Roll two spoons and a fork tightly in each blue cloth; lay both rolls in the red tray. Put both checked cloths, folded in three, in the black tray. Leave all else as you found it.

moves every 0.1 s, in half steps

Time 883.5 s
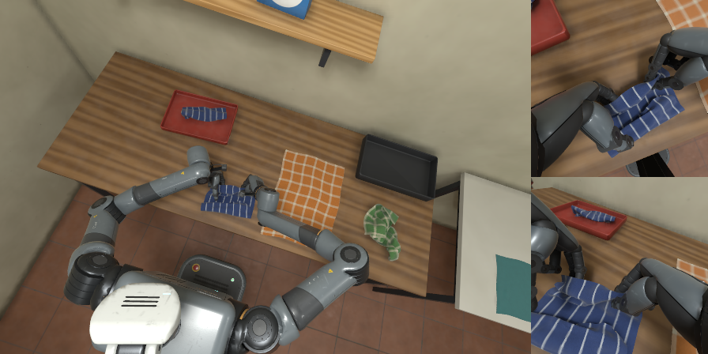C569 R510774332457590489514518597000t516537624i524550625m506547625r486542556e582682255 L483770327515568429484431430058t516490623i527416625m506416625r487459567e394734296

R499502503494498499500 L494498501
L497500499500498500500
L500500500
hold
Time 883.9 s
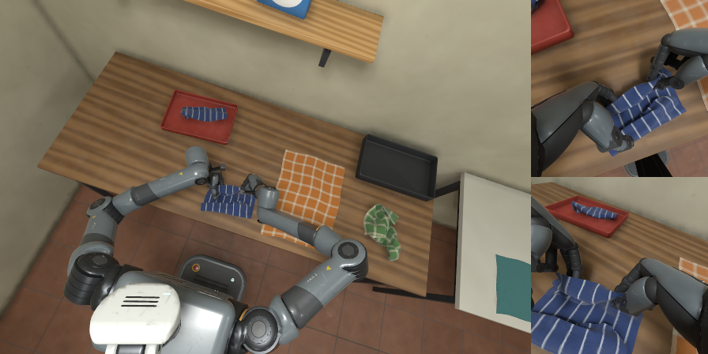C569 R510774332457590487513520597000t516537624i524550625m506548625r486542556e581680257 L482770328517568429486431429058t516490623i527416625m506416625r487459567e393734296

hold
L499500503t500496500i500502500m500503500
L500502504t500493500i500505500m500505500
L501502506500498500500m500505500
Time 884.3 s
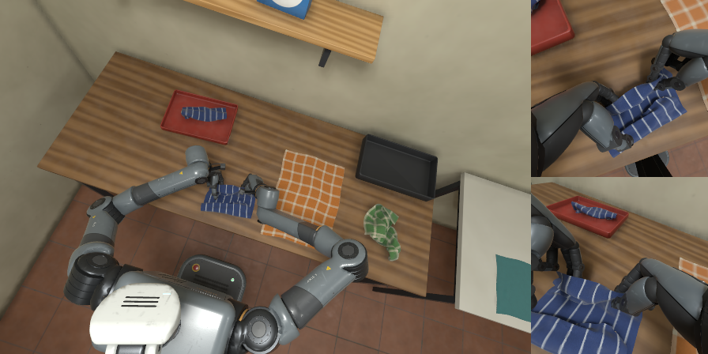C569 R510774332457590487513520597000t516537624i524550625m506548625r486542556e581681257 L482770328517568429486431429055t516489624i527417625m506417625r487459567e394734296

L501502506t500495500i500505500m500505500
L501502506t500496500i500505500m500506500
L500502504i500505500m500506500
L500502504t500497500i499506500m500506500
